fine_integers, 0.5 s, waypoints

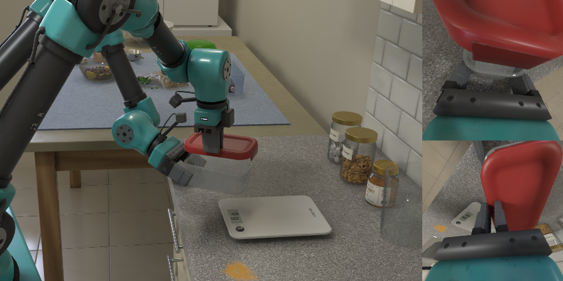R 573 -99 1032, 8 1 -100, 75 66 7, 11. L 562 -19 934, 59 -68 -43, -76 -65 0, 78. Camera -34 -1225 1564, 44 82 -38, 89 -46 4
57308,-9915,103223,12630,28006,680,1107,56167,-1931,93380,21238,-9718,13401,7789

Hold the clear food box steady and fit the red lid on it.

56992,-10023,102107,12460,28103,710,777,56154,-1933,93363,21240,-9707,13409,7400
